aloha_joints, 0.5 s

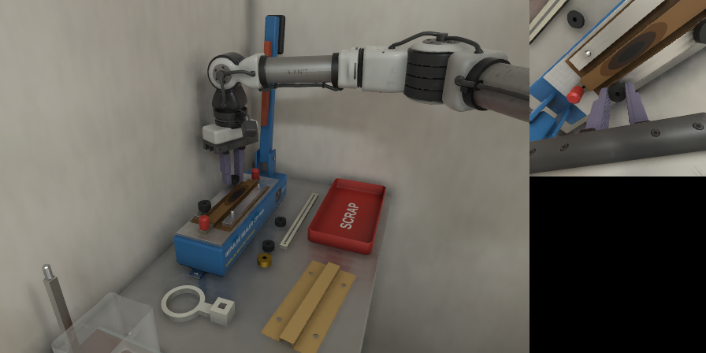R joints 36 93 -95 66 -86 86 -149, 884 -37 98, 1 0 -100, 4 100 0, 22. Torso joints 688. Base. Camera 345 405 428, 64 -64 -43, -71 -70 0
[0.628, 1.616, -1.660, 1.144, -1.495, 1.502, -2.594, 0.20, 0.688, 0.000, 0.000, 0.000]

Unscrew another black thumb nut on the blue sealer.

[0.629, 1.619, -1.666, 1.142, -1.486, 1.505, -2.366, 0.31, 0.688, 0.000, 0.000, 0.000]
